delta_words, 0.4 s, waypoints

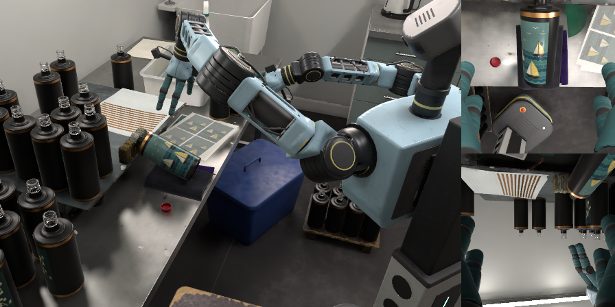R 73 613 1238, -87 47 13, -14 1 -99, 112, tips 19 -66 131, 19 66 131, -19 66 131, -19 -66 131. L -130 581 1114, -21 98 6, 30 0 96, 112, tips 19 66 131, 19 -66 131, -19 -66 131, -19 66 131. Camera 885, 3 57 82, 100 -5 0

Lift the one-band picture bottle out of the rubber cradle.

R right 1 down 100t500500500m500500500r500500500 L left 1 down 100
